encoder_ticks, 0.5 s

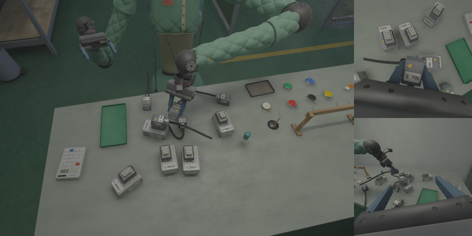R joints 13 29 17 141 -120 67 -12, 635 -322 268, 85 51 -10, 52 -84 17, 110. L joints 100 32 -98 101 76 -64 48, 867 4 173, 45 -21 -87, -43 -90 0, 42. Torso joints 560. Camera 1344 15 875, -53 -1 -85, 0 100 -1
2193,2383,2242,3649,680,2811,1911,110,3188,2412,934,3194,2908,1315,2595,42,560

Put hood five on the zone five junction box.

2193,2383,2241,3650,680,2811,1911,110,3183,2303,922,3030,2867,1246,2778,32,561
